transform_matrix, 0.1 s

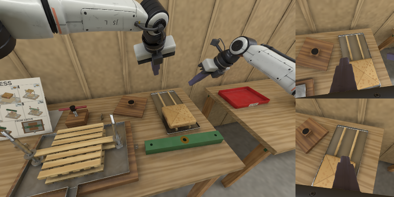R 709 -232 973, 44 38 -81, 40 -89 -20, 0. L 649 -35 1065, 57 -9 -81, 14 -97 21, 0. Base. Head 0 38. Camera 156 0 1298, 79 0 -62, 0 -100 0
right matrix: 0.804 0.400 0.440 0.709 0.238 -0.895 0.378 -0.232 0.545 -0.200 -0.814 0.973; gripper: 0.000
left matrix: 0.807 0.142 0.573 0.649 0.235 -0.968 -0.092 -0.035 0.542 0.209 -0.814 1.065; gripper: 0.000
base: 0.000 0.000 0.000
head: 0.002 0.663

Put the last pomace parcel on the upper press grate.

right matrix: 0.806 0.392 0.443 0.707 0.231 -0.898 0.374 -0.237 0.545 -0.200 -0.814 0.957
left matrix: 0.807 0.142 0.573 0.648 0.236 -0.967 -0.092 -0.038 0.542 0.209 -0.814 1.048
base: 0.000 0.000 0.001
